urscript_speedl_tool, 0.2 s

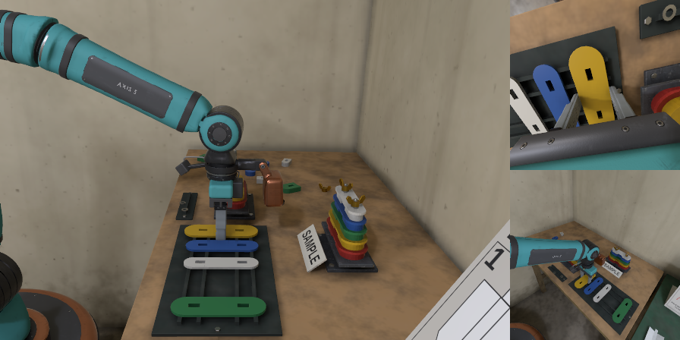R -60 441 873, 0 100 0, -4 0 100, 52. Camera 465, 1 33 94, 100 -3 0

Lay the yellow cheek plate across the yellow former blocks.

speedl(in_tool([-0.002, 0.000, -0.017, 0.00, 0.00, 0.00]), a=5)
rq_move(159)
